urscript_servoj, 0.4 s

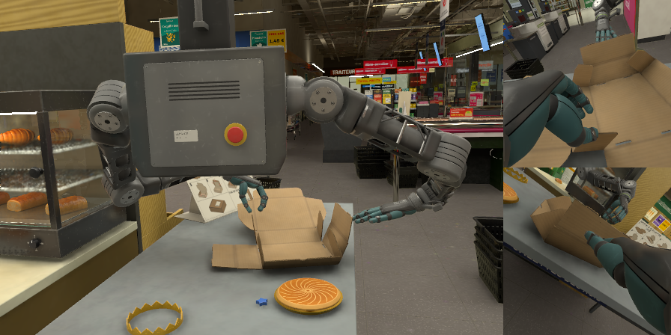R joints 1 65 -19 69 128 -80 -113, 383 -470 878, 4 33 -94, 13 94 33, 28, tips 55 104 74, 27 141 100, 4 153 102, -17 145 97. L joints 37 19 -50 89 74 -70 -24, 456 -50 955, -30 -16 -94, -28 96 -7, 24, tips 15 -27 124, 21 -66 125, 4 -66 125, -13 -67 122. Torso joints 455. Base. Camera -947 -169 1344, 98 9 -17, 8 -100 -4
servoj([0.0227, 1.1321, -0.3372, 1.2042, 2.2370, -1.3995, -1.9675]) # right
rq_move(180) # right
set_thumb([0.055, 0.104, 0.074]) # right
set_index([0.027, 0.141, 0.100]) # right
set_middle([0.004, 0.153, 0.102]) # right
set_ring([-0.017, 0.145, 0.097]) # right
servoj([0.6494, 0.3245, -0.8812, 1.5453, 1.2935, -1.2219, -0.4114]) # left
rq_move(191) # left
set_thumb([0.015, -0.027, 0.124]) # left
set_index([0.021, -0.066, 0.125]) # left
set_middle([0.004, -0.066, 0.125]) # left
set_ring([-0.013, -0.067, 0.122]) # left
set_torso([0.455])
set_base([0.000, 0.000, 0.0000])

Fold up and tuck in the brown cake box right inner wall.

servoj([0.0253, 1.1312, -0.3379, 1.2021, 2.2360, -1.4009, -1.9674]) # right
rq_move(181) # right
set_thumb([0.056, 0.104, 0.074]) # right
set_index([0.027, 0.144, 0.097]) # right
set_ring([-0.017, 0.144, 0.098]) # right
servoj([0.5925, 0.3415, -0.8948, 1.5233, 1.2973, -1.1858, -0.4959]) # left
rq_move(190) # left
set_middle([0.004, -0.067, 0.125]) # left
